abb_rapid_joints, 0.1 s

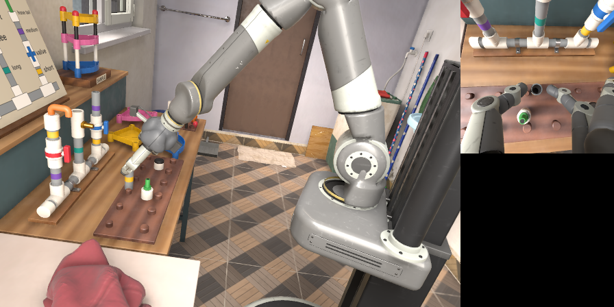R joints -3 20 7 125 30 0 52, 641 101 86, 56 13 -82, 27 -96 4, 37, tips 0 -31 175, 30 125 157, 0 29 178, -30 119 162. Torso joints 646. Base. Camera 122 792 544, 29 -86 -42, -91 -38 15
MoveAbsJ [-2.6,20.5,6.9,124.5,29.5,0.0,52.4], vmax, fine, tool0;
g_MoveTo 37.1;
Set_thumb [0.0,-31.5,175.4];
Set_index [30.3,124.7,157.1];
Set_middle [0.0,28.9,177.7];
Set_ring [-30.3,118.9,162.1];
Set_torso [646.1];
Set_base [0.0,0.0,0.0];

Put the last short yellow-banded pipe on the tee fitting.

MoveAbsJ [-0.7,21.7,9.0,124.7,29.7,-1.7,52.6], vmax, fine, tool0;
g_MoveTo 29.7;
Set_thumb [0.0,-27.5,175.4];
Set_index [30.3,125.0,156.8];
Set_middle [0.0,24.9,177.7];
Set_ring [-30.3,124.4,156.4];
Set_base [-0.1,0.0,0.0];
